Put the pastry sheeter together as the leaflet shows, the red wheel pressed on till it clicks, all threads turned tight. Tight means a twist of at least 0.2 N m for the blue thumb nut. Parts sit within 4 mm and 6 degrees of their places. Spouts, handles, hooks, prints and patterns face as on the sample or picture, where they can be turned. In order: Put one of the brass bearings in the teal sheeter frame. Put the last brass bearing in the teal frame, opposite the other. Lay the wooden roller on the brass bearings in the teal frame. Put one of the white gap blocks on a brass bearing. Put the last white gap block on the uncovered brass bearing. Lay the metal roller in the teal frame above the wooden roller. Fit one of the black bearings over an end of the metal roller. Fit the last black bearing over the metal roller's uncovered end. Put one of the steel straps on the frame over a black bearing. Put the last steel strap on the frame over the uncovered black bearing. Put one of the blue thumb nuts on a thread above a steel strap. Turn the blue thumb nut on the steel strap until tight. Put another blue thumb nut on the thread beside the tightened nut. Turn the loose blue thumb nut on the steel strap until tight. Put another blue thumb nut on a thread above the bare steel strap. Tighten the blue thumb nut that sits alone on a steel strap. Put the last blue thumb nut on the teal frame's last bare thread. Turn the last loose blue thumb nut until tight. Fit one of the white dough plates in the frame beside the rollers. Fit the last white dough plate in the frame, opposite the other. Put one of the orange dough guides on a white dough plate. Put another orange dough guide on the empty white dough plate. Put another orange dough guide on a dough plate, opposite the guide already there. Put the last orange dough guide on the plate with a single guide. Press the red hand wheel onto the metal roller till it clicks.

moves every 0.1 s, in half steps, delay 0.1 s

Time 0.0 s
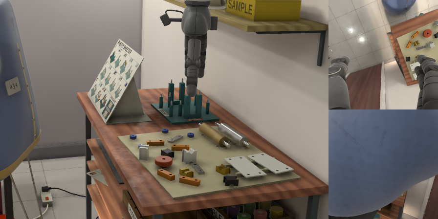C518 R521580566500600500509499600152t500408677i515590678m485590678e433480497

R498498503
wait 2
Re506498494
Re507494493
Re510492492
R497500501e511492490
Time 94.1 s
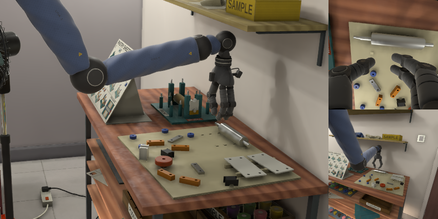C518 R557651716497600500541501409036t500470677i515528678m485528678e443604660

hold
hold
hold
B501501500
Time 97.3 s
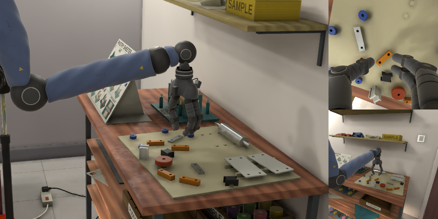C518 R520656684502600500570499429040t500468677i515530678m485530678e398618653

R421496447500464502500
R421496447500466502500
R421494449498466502500
R427494452498468502500
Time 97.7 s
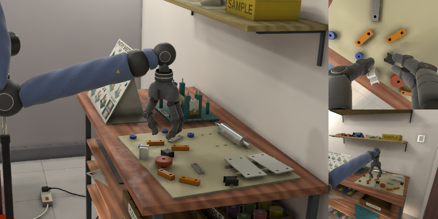C518 R503655672502600501587499450040t500468677i515530678m485530678e380622650

R436496457500472504500
R451500466500480504500
R468502478500488502500e477502508
R483500488498494502500e491500505
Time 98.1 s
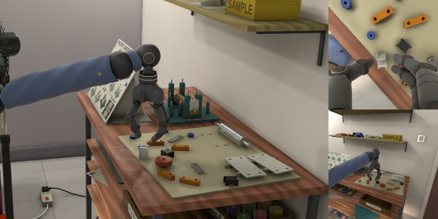C518 R491655664501600501594500467040t500468677i515530678m485530678e366624649

Re502500502
hold
R498496500500500500500
R498498500
R498510500
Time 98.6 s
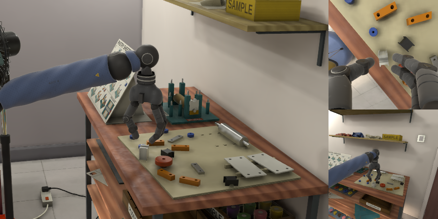C518 R490655663500600500595500468040t500468677i515530678m485530678e365624650

R498524500
R496530500
R498528500
R498526500
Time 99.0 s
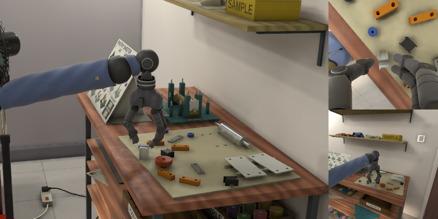C518 R490660663500600500595500468040t500468677i515530678m485530678e363624650

R498522500
R498512500
hold
hold
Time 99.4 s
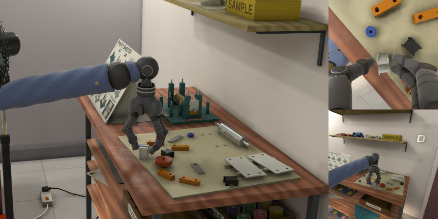C518 R490665663500600500595500468040t500468677i515530678m485530678e362624650

Rt500505500i500495500m500496500
Rt500506500i500494500m500495500
Rm500495500
Rt500506500i500494500m500495500
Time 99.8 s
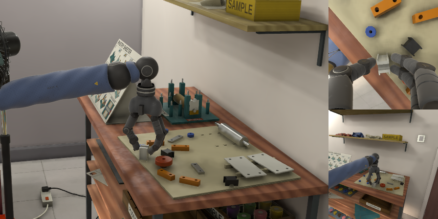C518 R490665663500600500595500468032t500473677i515526678m485527678e362624650

Rt500505500i500494500m500495500
Rt500501500i500494500m500499500
Ri500494500
Rt500505499i500498499m500497499
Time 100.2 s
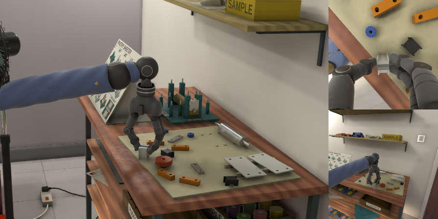C518 R490665663500600500595500468026t500475677i515521679m485525679e362624650

Rt500510497i500497498m500493498
Rt500514495i500494497m500491497
Ri500492497m500490497
Ri500491497
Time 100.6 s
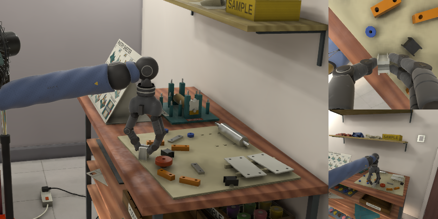C518 R490665663500600500595500468023t500477676i515521678m485524678e362624650

hold
hold
R498484500
R498470502500502500500
R502458516500506500500
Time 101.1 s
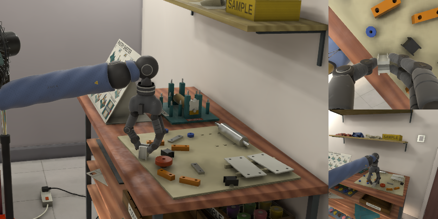C518 R490664664500600500595500468023t500478676i515521678m485524678e362624650

R508456537500512498500
R515462564500516498500
R521470587500520500500
R525478599500522500500
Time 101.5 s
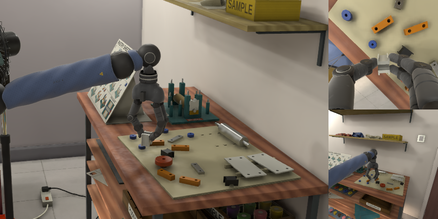C518 R493656674501600500591499459023t500478676i515521678m485524678e367624649

R525486605502522498500
R526488608502520498500
R525488605502520498500
R526488608502520498500
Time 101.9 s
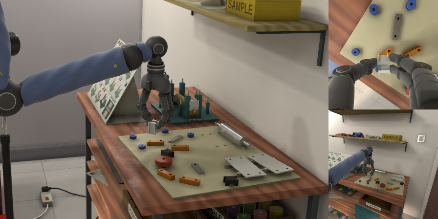C518 R499653696501600499584498445023t500478676i515521678m485524678e379623650

R526488608502520500500
R524486607502520500500
R524484607502522498500
R524484607502522498500
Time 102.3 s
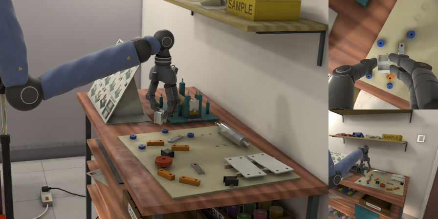C518 R505651719501600499574498433023t500478676i515521678m485524678e393620657

R527482606502520498500
R525480605502520498500
R525478605502520500500
R523478603502520500500
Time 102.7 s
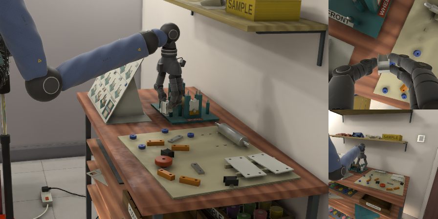C518 R511648742501600498563498422023t500478676i515521678m485524678e406615668

R523478605502520498500
R521480601502520498500
R520480595502520498500
R518480589500518498500
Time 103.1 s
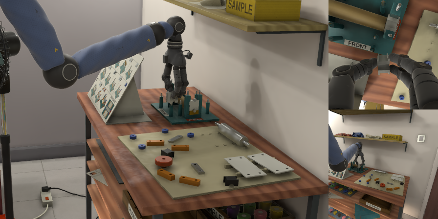C518 R516645765501600498550498414023t500478676i515521678m485524678e417607682

R517482586500518498500
R518482593502518498500
R519484601502520498500
R519484601502522498500
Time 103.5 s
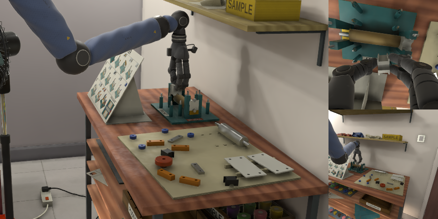C518 R521642785501600498538498408023t500478676i515521678m485524678e425599697

R516486596502520498500
R508486589502516500500
R502486577502512500500t500510497i500490497m500490497
R496486558500508498500
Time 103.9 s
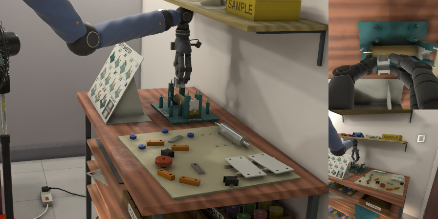C518 R524640805500600498525498403023t500478676i515521678m485524678e430586715

R491490545500504498500
R488494535
R487496529
R492494517
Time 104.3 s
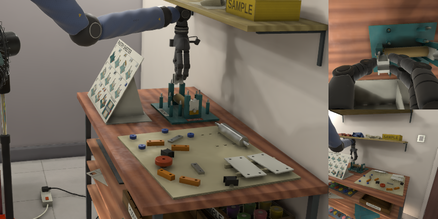C518 R523639814500600498522498403023t500477677i515520678m485524678e431579724

hold
hold
hold
R496496498
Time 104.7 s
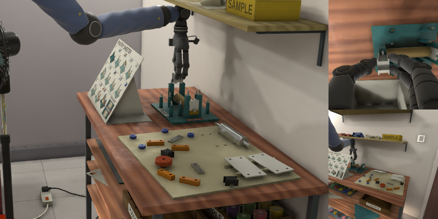C518 R522639816500600498522498403023t500477677i515520678m485524678e431578726

hold
R496496498
R496496498
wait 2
R496500498
R496508498502500502500
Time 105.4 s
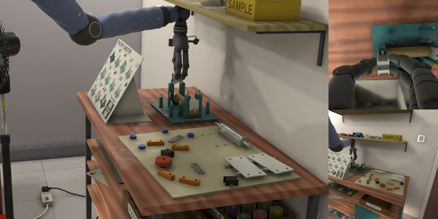C518 R522639816500600498522498403023t500477677i515520678m485524678e431579726

R496516498
R496522500
R496534500
R496542500
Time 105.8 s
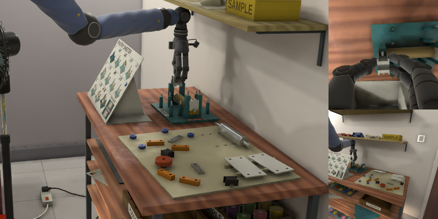C518 R522643816499600499522499403023t500477677i515520678m485524678e430579727

R498542500
R498534498
R498524498e501494506
R496514498e504494504
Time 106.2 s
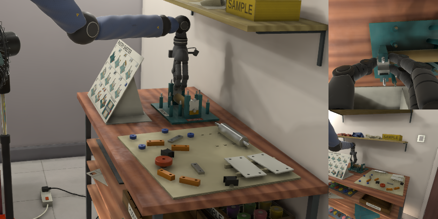C518 R522653816499600499522499403023t500477677i515520678m485524678e428578728

R496504498
hold
hold
Rt500505498i500496498m500495498
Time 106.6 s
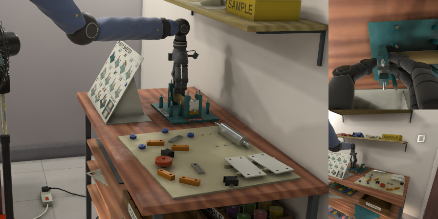C518 R522655816499600499522499403023t500476677i515521678m485524678e428579728

Rt500499500i500499500m500499500
Rt500498500i500501500m500502500
Rt500498500i500503500m500503500
Rt500497500i500504500m500504500
Rt500495500i500507500m500505500
Rm500502500
hold
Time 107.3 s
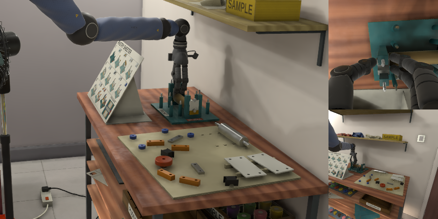C518 R522655816499600499522499403032t500472677i515525678m485528678e428579728

hold
hold
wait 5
R500494500
hold
